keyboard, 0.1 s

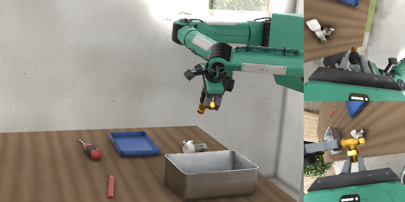R 250 414 1709, -18 68 -71, -10 70 70, 20. L 203 382 1669, -9 76 64, -14 -65 75, 33. Camera 558, 1 24 97, 100 -6 0

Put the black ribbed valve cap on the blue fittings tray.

R> x20 L> i1 q9 l8 x10
